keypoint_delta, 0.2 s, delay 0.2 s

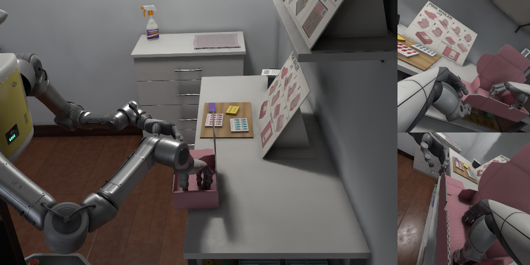R -55 841 1144, 1 100 1, 54 -1 84, 75, tips 11 6 134, 25 96 135, 6 97 135, -11 97 132. L -144 810 1371, 24 41 -88, -97 0 -26, 23, tips 16 -33 133, 25 -71 135, 6 -73 135, -11 -75 131. Base. Camera 1659, -2 48 88, 100 5 0

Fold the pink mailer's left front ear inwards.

R501511499506499513490501487t501506501i500500500m499503502r500500500 L484509464492499498504499500t499505501i501498501m500501500r500500500 B500500500
